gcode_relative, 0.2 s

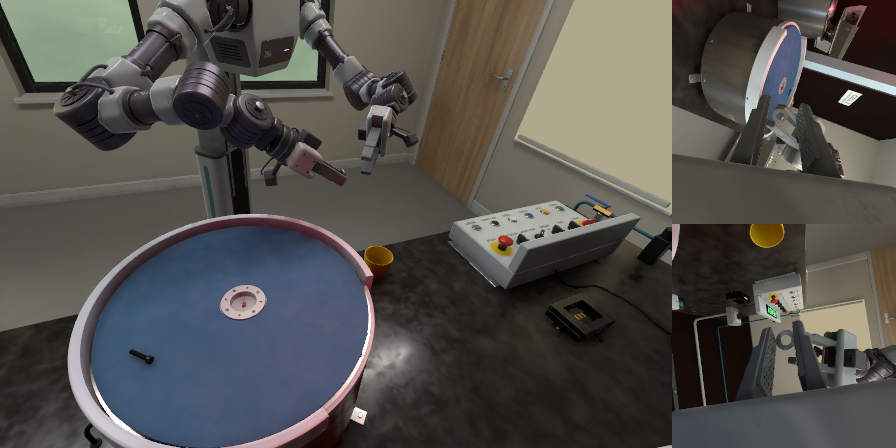R 474 -333 288, 64 53 -56, -67 73 -7, 22. L 511 -293 311, 7 -93 -37, -1 -37 93, 32. Camera 661 -908 610, -25 77 -59, 92 37 9

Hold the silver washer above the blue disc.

T1 G91 G1 X3.2 Y6.8 Z0.7 A2.8 B0.9 C-0.4 S13.6
T2 G91 G1 X-6.8 Y-12.1 Z-5.3 A0.0 B0.7 C0.7 S32.9
